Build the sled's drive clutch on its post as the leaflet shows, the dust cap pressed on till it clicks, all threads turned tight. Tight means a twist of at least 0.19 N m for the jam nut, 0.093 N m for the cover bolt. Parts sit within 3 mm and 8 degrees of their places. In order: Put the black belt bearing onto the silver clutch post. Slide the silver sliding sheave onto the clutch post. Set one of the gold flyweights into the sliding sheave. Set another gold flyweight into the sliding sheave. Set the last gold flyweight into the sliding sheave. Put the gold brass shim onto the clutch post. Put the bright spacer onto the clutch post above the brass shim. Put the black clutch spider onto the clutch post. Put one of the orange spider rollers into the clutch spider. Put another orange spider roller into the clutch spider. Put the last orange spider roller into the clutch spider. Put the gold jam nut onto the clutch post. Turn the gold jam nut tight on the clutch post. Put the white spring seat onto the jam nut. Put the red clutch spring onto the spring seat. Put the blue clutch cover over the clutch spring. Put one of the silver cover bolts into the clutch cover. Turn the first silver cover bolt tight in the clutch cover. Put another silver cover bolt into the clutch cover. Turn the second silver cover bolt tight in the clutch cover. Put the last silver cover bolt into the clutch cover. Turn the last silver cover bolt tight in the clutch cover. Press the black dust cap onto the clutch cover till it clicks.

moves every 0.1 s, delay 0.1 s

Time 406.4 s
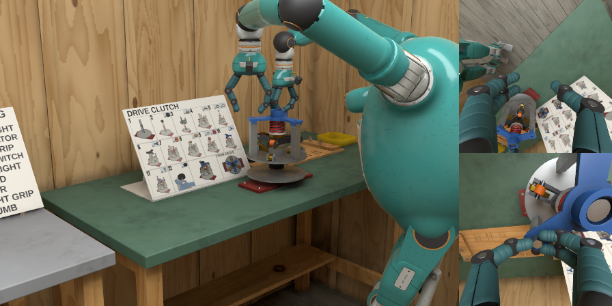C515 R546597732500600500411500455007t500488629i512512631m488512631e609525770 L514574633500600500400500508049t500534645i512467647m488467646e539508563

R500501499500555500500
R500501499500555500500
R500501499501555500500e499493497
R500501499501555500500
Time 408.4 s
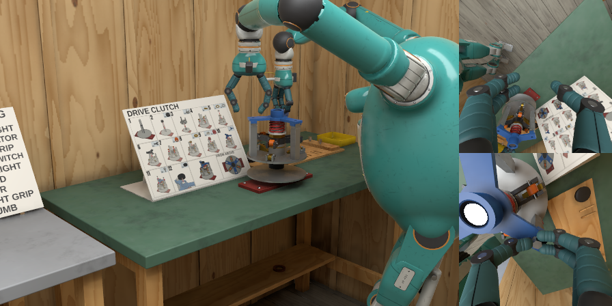C515 R546597731501600500468500595006t500488630i512510630m488512631e608519767 L514574633500600500400500508049t500534645i512467647m488467646e539508563

hold
hold
hold
R500500500500506500500
R500500500500511500500
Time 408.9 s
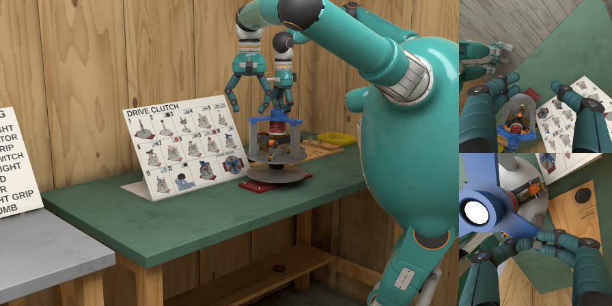C515 R546597731501600500468500595006t500488630i512510630m488512631e608519767 L514574633500600500400500508049t500534645i512467647m488467646e539508563

R500500500500508500500t500512491i500491494m500488493
Rt500513491i500490494m500487493
hold
hold
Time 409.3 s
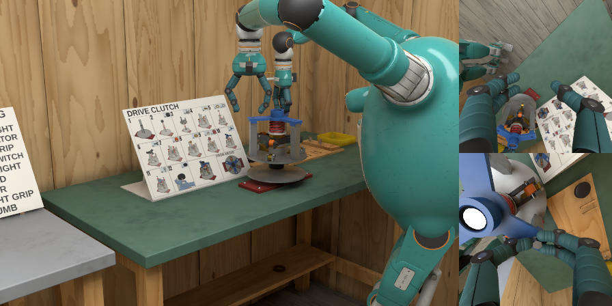C515 R546597731501600500477500597006t500488630i512510630m488512631e608518767 L514574633500600500400500508049t500534645i512467647m488467646e539508563

R500500500500503500500
R500500500500506500500
hold
hold
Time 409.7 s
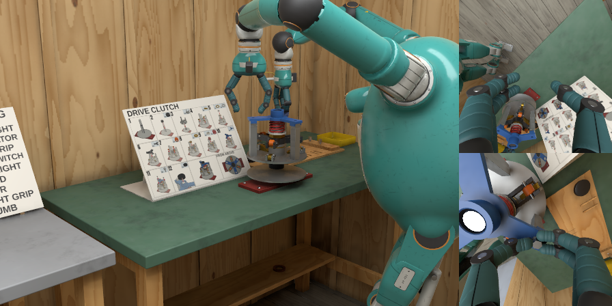C515 R546597731501600500481500598006t500488630i512510630m488512631e608518767 L514574633500600500400500508049t500534645i512467647m488467646e539508563

R500500500500504500500
R500500500500506500500
hold
hold
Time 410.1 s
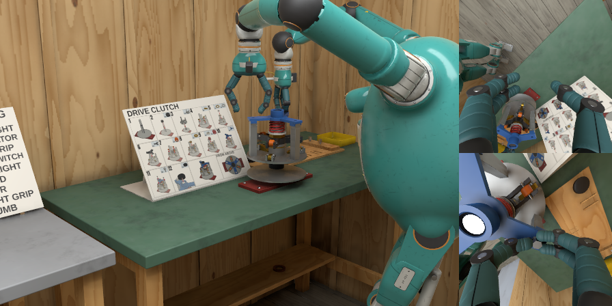C515 R546597731501600500486500599006t500488630i512509630m488513631e608518767 L514574633500600500400500508049t500534645i512467647m488467646e539508563

hold
Rt500509494i500495496m500491495
Rt500500498i500503499m500499498
R500500500500501500500t500494500i500508500m500505499
Rt500492500i500509500m500506499
Rt500492501i500508502m500506500
Ri500504501m500506500
